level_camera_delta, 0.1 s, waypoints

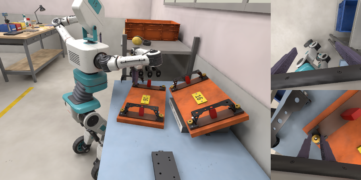R 19 583 1222, 0 100 0, 52 0 -85, 27. L -390 388 1587, 0 100 0, 98 0 21, 128. Base. Camera 1497, 2 47 88, 100 -4 0

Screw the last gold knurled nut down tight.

R500500500500500500514 L500500500500500499500 B500500500
